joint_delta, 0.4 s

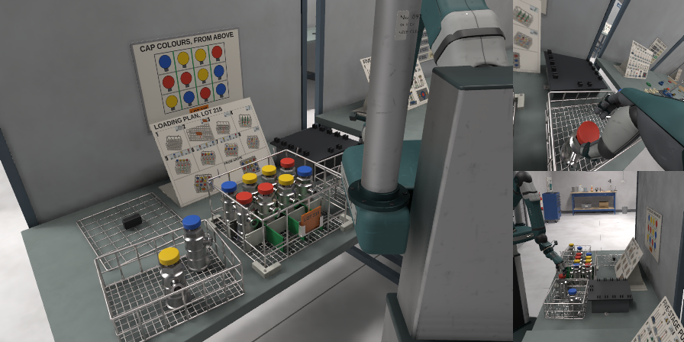R joints -6 41 130 -29 21, 525 77 930, 4 22 -98, 98 -18 0, 59, tips 15 10 124, 24 84 125, 7 84 125. Torso joints 757. Base. Camera -559 307 1443, 88 9 -46, 7 -100 -6

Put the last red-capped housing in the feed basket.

R501504499496498498t500503500i500497500m500498500 B500500500
